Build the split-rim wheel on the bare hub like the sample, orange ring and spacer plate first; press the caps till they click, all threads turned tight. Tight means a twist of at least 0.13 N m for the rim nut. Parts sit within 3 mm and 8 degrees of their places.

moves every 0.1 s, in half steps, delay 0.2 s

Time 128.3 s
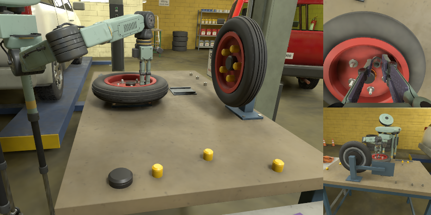C521 R480561497500600500548500412025e430518425

R500500500500394500500e498496501
R500502500500394500500
R500500500500396500500e504510499
R500500500500392500500e501496502
R500500500500392500500e498494501
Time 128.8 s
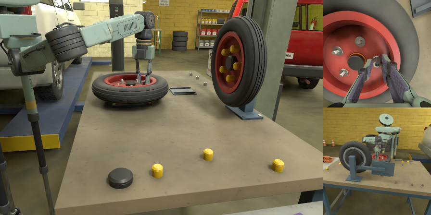C521 R480561497500600500600500492025e430518425

R500500500500394500500e499504498
R500500500502394499500e498494501
R500500500500392500500
R500500500500392500500e500498500
R500500500501392502500e498494501
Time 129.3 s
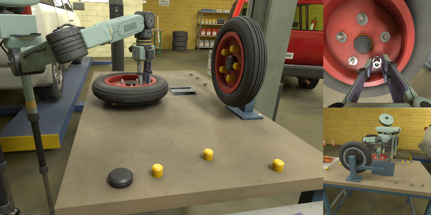C521 R480561497500600500560500580024e430518424

R500500500500394500500
R500500500500400500500
R500500500500440500500
R500500500500480500500
R500500500
